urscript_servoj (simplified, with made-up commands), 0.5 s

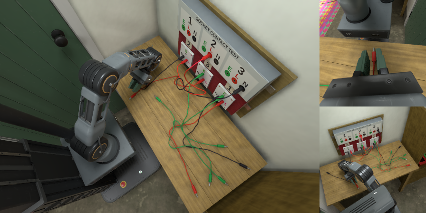R joints -23 37 94 8 109 7, 357 155 821, -84 -21 -50, -25 97 1, 19. Torso joints 315. Base. Camera 294 -270 1541, 15 33 -93, 82 -56 -7
servoj([-0.4034, 0.6431, 1.6414, 0.1448, 1.8982, 0.1181])
rq_move(205)
set_torso([0.315])
set_base([0.000, 0.000, 0.0000])

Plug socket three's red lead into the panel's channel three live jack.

servoj([-0.3937, 0.6811, 1.7138, 0.1518, 1.7901, 0.1117])
rq_move(194)
set_base([0.000, 0.000, -0.0004])
